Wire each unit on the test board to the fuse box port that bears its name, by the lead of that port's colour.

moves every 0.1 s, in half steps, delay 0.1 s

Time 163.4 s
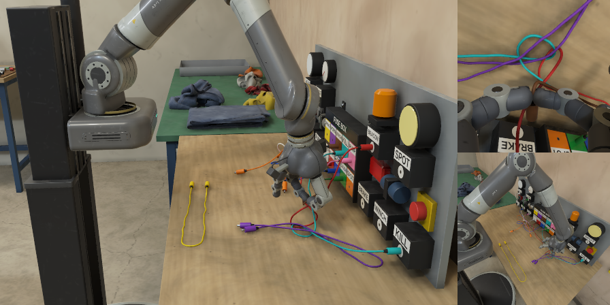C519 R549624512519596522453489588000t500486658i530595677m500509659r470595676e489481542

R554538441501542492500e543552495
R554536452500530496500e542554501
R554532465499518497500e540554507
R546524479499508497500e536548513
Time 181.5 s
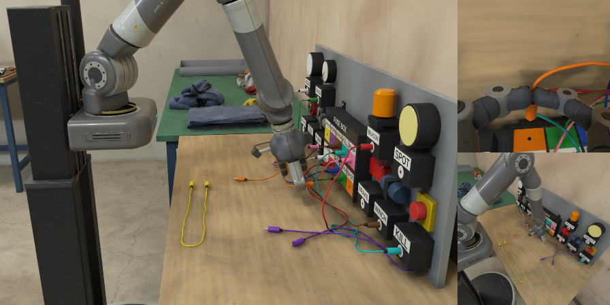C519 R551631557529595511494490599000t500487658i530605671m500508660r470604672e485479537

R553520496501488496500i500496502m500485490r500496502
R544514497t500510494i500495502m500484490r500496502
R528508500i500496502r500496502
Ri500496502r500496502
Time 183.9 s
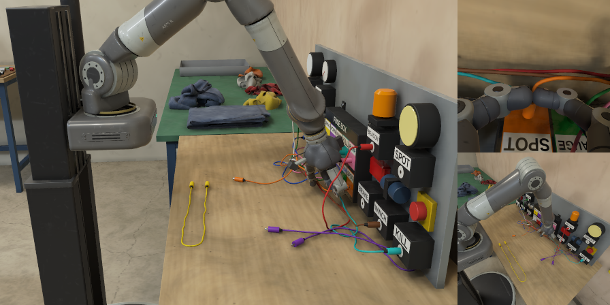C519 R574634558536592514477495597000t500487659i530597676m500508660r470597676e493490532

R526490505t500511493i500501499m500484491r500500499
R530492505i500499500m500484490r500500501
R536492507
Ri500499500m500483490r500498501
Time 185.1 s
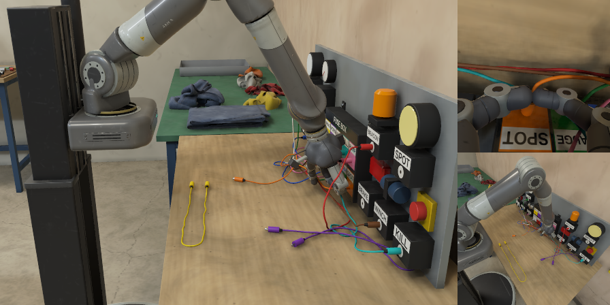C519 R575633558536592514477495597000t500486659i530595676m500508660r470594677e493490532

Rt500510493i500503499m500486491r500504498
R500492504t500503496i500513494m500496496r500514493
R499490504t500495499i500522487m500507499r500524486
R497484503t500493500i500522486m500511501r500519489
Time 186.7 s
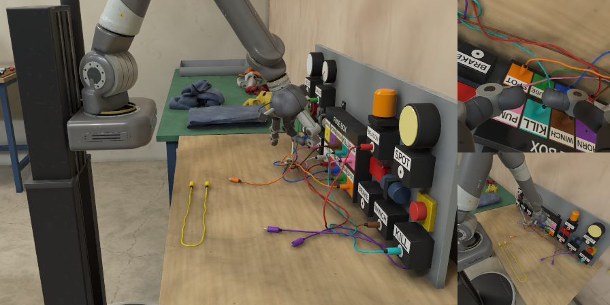C519 R551600560542591502456518588017t500479658i530625656m500519660r470625656e460461545

R459498512503472503500e474500443
R458502516503470503500
R458504516505470504500
R456504515504470506500
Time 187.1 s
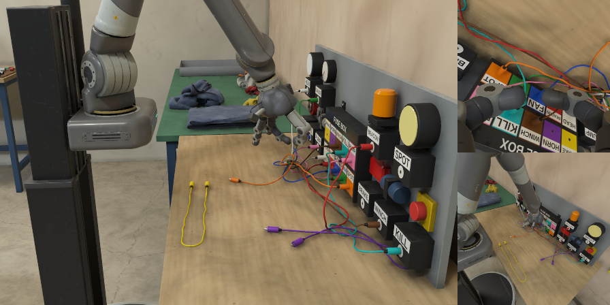C519 R543600562539591511440516578017t500479658i530625657m500519660r470625656e456461537

R449504517504466506500
R441508520504460506500
R433510524504454506500
R428512526503450508500
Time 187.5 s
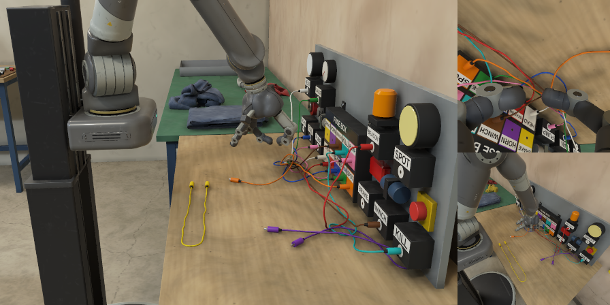C519 R528602567529593525417511555017t500479658i530625657m500519660r470625656e449466517

R423514529503448510500
R422518531503446510500
R422522531501446509500
R422524531498446510500
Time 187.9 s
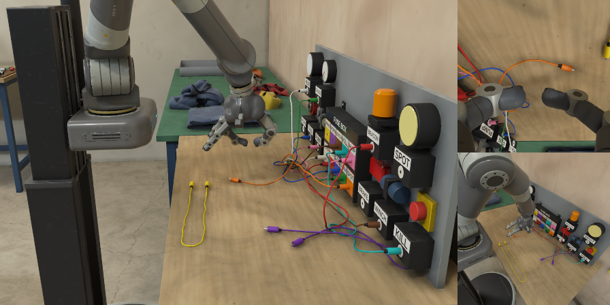C519 R511605574511594534402506517017t500479658i530625657m500519660r470625656e447475503

R422528531498446510500
R424532531498448510500
R427536530497450507500
R432542528497452507500e558532498
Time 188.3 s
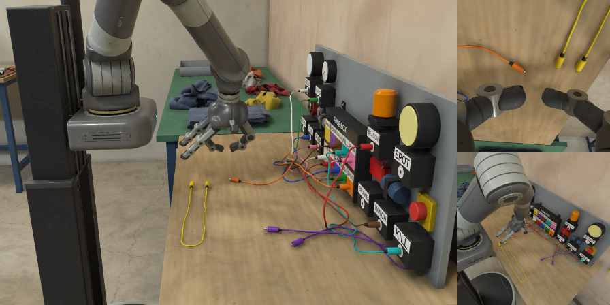C519 R496611580494594533402500482017t500479658i530625657m500519660r470625656e452480498

R440546524495458507500e565542497
R454548519496468505500
R469546514499480504500
R482540508
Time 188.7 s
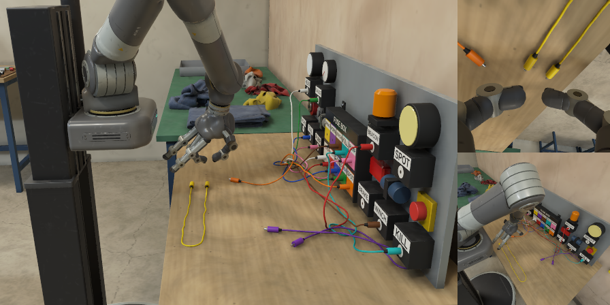C519 R483623585481594527412496453017t500479658i530625657m500519660r470625656e469489500

R491526501
R496510499498500499500
R500502500
hold
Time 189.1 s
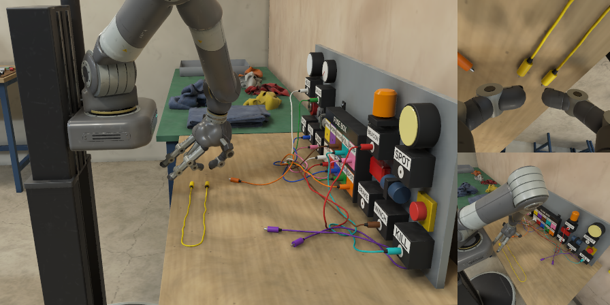C519 R482626585481594527412495453017t500479658i530625657m500519660r470625656e472490501

hold
hold
R497516501500502500500t500497500m500503500
R497534503
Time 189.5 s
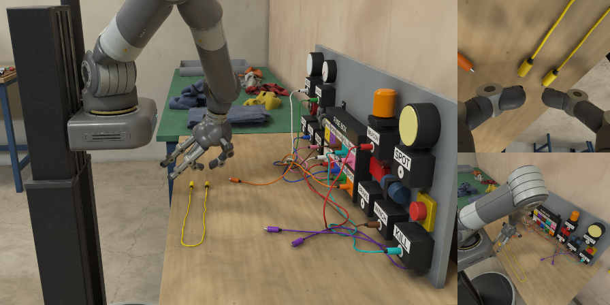C519 R482627585481595526412495453017t500479658i530625657m500519660r470625656e472490502

R497550501500502500500
R499556502
R498552499500502500500
R500542500
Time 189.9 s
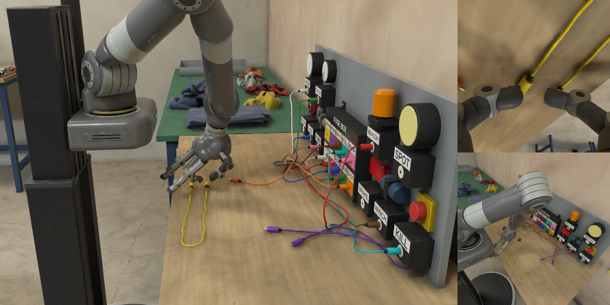C519 R481639586481594527411495455023t500476658i530625657m500522660r470625656e483497506

R500528500
R500518500
hold
R499504497t500499501
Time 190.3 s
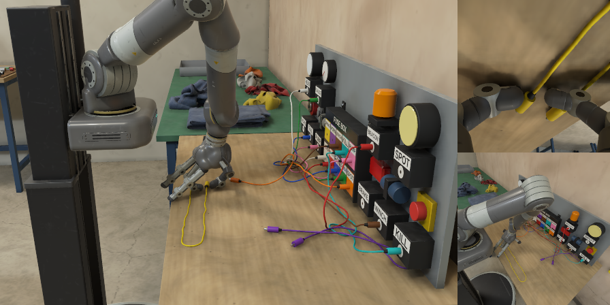C519 R481643586481594527411496455022t500477657i530625657m500522660r470625656e486499508

hold
Rt500498502
Rt500503502m500496500
Rt500504501m500495500
Rm500495500
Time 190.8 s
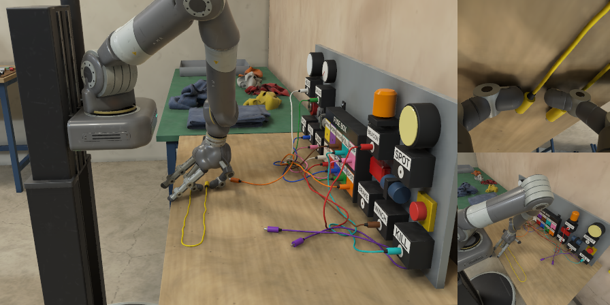C519 R482643586482594527411496455020t500477657i530625657m500520660r470625656e486499508

Rt500503501m500495500
Rt500503501m500495500
Rm500495500
Rt500503501m500495500
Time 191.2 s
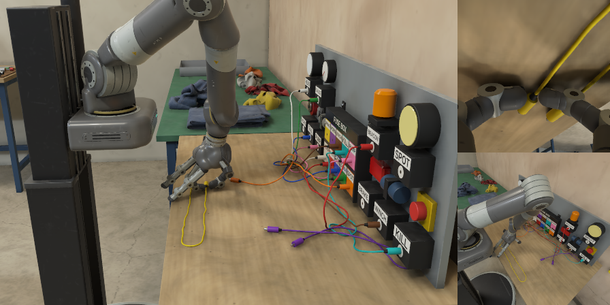C519 R482643586482594527411496455011t500481657i530625657m500515660r470625656e486499508

Rt500503501m500495500
Rt500500501m500498500
Rt500503499i500498502m500494497r500497503
Rt500506497i500493506m500489493r500493506
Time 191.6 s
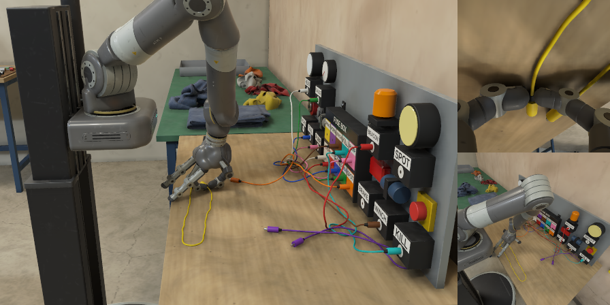C519 R482643586482594527411496455004t500483657i530625657m500510660r470625656e486499508

Rt500509495m500485490r500493506
Rt500509496i500492507m500486492r500492506
R499496502t500509496r500492506
R499486502i500492506r500492506
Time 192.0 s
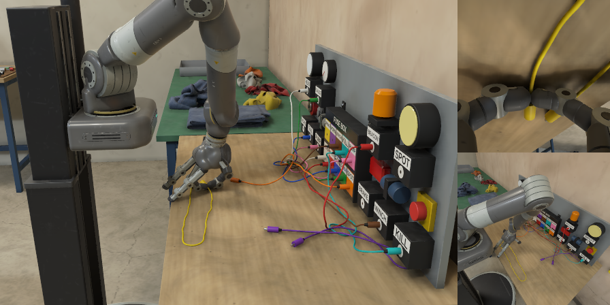C519 R481643585481594527411494455000t500485656i530622659m500507658r470617664e486499508

R500474500t500509496i500490508m500486492r500492505
R500468500t500508497i500492506m500487493r500492505
R500478500t500505498i500492505m500492496r500492505
Rt500504499m500494497r500492505
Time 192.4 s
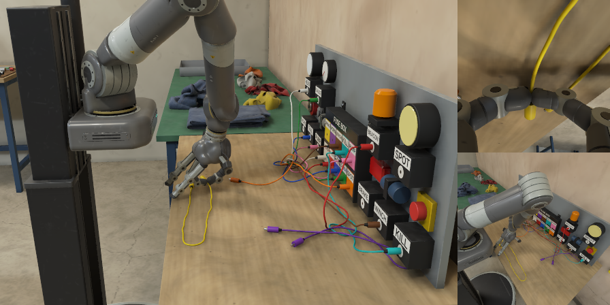C519 R481639585481594527411495455000t500485657i530613667m500507659r470608670e483496507

Rt500503499m500495498r500495503
Rt500504498i500497502m500494497r500499500
R500496500i500495503m500493496r500500499
R504478501500502500500t500505498i500495503m500492496r500498500
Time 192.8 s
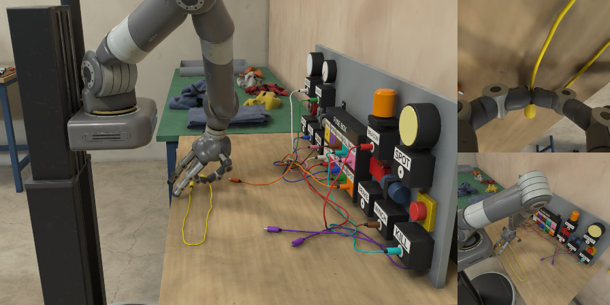C519 R481638585481594527411495455000t500485658i530606671m500507660r470601674e482495506

R511458506500508500500i500496502r500496502
R520444514500522500500i500496502r500496502
R532440523500538500500t500507496m500490494r500496502
R543442529501548503500i500497501m500489493
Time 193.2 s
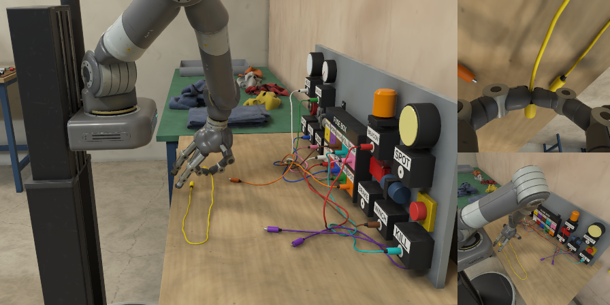C519 R485628588485595529406495466000t500485658i530600674m500507661r470597675e473487506

R550446532501552503500t500508496m500488493r500499501
R554448531499554502500i500498501r500501500
R558454535500556500500t500509495m500487492r500502499
R559468537502556501500i500501499m500486491r500502499
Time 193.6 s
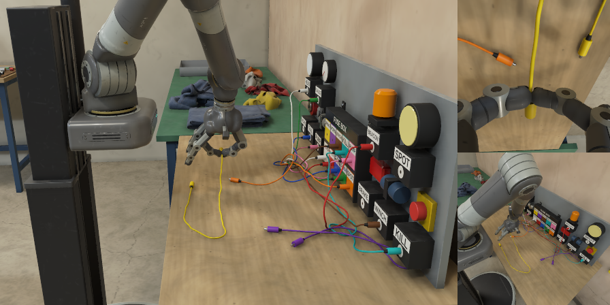C519 R495617593494595532400494500000t500485658i530598675m500507661r470596676e469481510

R561480536502556501500t500509495i500501499m500485491
R566490535502556501500t500510494m500484490
R568494536502556501500i500499500r500499500
R568494536502556501500
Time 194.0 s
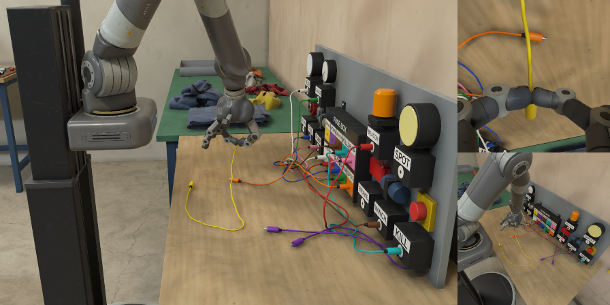C519 R510612603508594532412492547000t500486658i530598674m500507660r470598675e470471529

R568494534500554500500t500511494i500498501m500483489r500498501
R571492533500552500500
R575490535500552500500
R580488532500552500500t500509495m500486491
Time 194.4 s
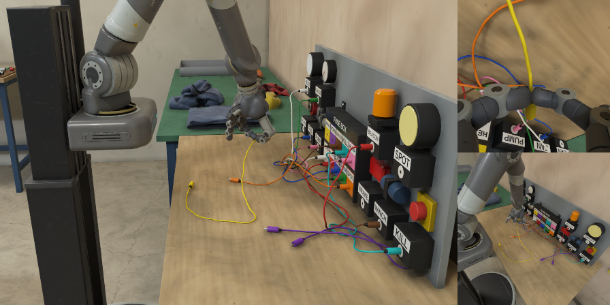C519 R526611610519594526438491578000t500486658i530596675m500507661r470596676e473468548

R584490532501550498500t500506496i500503499m500490494r500503499
R585502530501546498500t500504498i500507497m500493497r500507496
R582516527500540500500i500511494m500494497r500511494
R578524521500526500500i500511494m500493496r500511494
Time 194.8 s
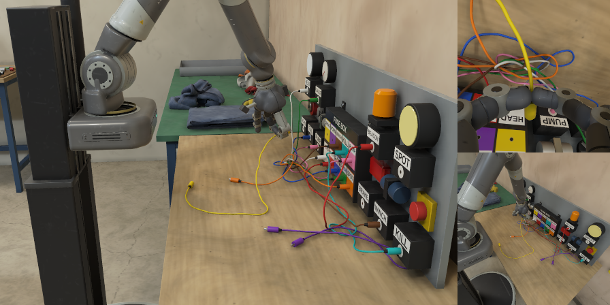C519 R545610617527594519470490595000t500485658i530601673m500507661r470600674e479471563

R570524513501514498500i500509495m500494496r500509495
R554520505501508498500i500506496r500506496
R538516501i500504497r500504497
R519510501r500503498
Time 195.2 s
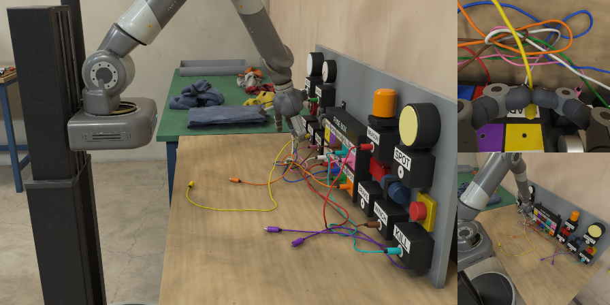C519 R558615620529594516481489598000t500485659i530611667m500507661r470611667e487478566

Ri500501499r500501499
Ri500498501r500498501
Ri500496503r500496502
Ri500496503r500496503
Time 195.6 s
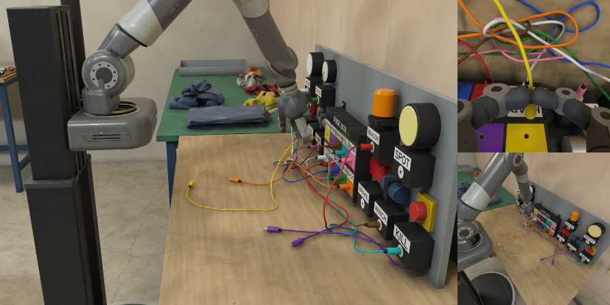C519 R560616620529594516481490598000t500485659i530612666m500507661r470612666e488478566

R502500501
R508496501
R515494501499502502500
R523494500499504504500
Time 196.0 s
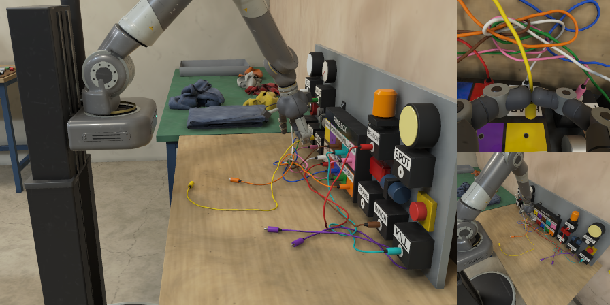C519 R561616620529594516481490598000t500485659i530609669m500507661r470608669e488479566

R529494502499504504500
R529494502
R527496502
R522498500
